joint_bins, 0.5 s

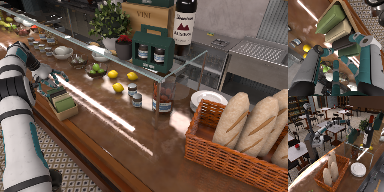R joints -23 53 45 -25 77 -7, 779 194 156, 24 -35 -91, 82 58 0, 29, tips 0 -22 147, 62 -20 147, 13 18 147, -13 18 147, -62 -20 147. Torso joints 929. Camera -132 -222 747, 80 -6 -60, -6 -100 2

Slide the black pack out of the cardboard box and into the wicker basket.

128 133 137 126 115 135 46 128 128 128 128 128 128 128 128 128 128 128 128 128 128 128 128
